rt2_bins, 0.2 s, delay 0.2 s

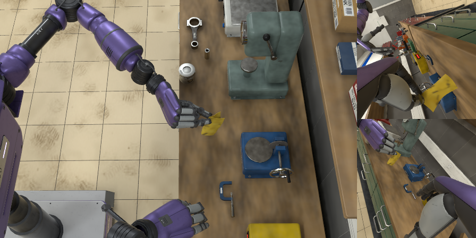R 763 -168 243, 1 0 -100, 82 58 0, 168, tips 26 -19 216, 37 183 218, 7 183 219, -22 184 213, -49 181 180. L 902 310 162, 96 -7 -28, 7 100 0, 0, tips 26 -66 219, 29 -92 220, 11 -79 110, -18 -75 98, -39 -74 89. Camera 849 -521 1728, -4 47 -88, 100 1 -4

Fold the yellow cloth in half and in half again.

0 128 128 128 128 128 128 0 128 128 128 128 128 128 128 128 128 128 128 128 128 128 128 132 129 128 129 138 127 255 128 128 128 128 128 128 128 128 128 128 128 128 128 128 128
